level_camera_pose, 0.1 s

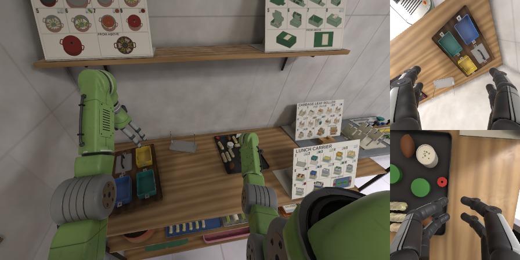R 321 751 529, 22 97 5, 26 -1 -97, 22, tips 18 -19 146, 18 19 147, -18 19 147, -18 -19 146. L -291 420 456, -3 98 17, -92 -9 37, 126, tips 18 74 147, 18 -74 147, -18 -74 147, -18 74 147. Base. Camera 1686, 0 65 76, 100 0 0
R580688382522597505526499403022t500500500i500500500m500500500r500500500 L427605364497598517408491537126t500500500i500500500m500500500r500500500 B500500500

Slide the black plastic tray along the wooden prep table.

R576690386506600501518500402023r500500501 L427605364498599517408491537126
